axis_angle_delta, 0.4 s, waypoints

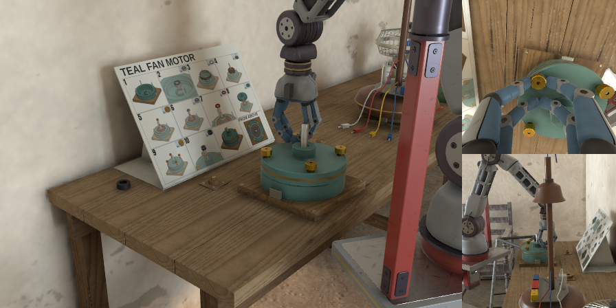R 723 174 109, 1 0 -100, -71 -70 -1, 21, tips 19 -19 146, 18 18 147, -18 7 143, -18 -7 143. Base. Camera -348 608 530, 90 -23 -38, -26 -97 0

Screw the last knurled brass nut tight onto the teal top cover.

position: -0.6 -1.4 0.2; rotation: -0.01 0.00 1.00 50.2; gripper: 2.9; thumb: 0.0 -0.3 0.0; index: 0.0 0.4 0.0; middle: 0.0 0.3 0.0; ring: 0.0 -0.3 0.0
base: 0.0 0.0 0.0
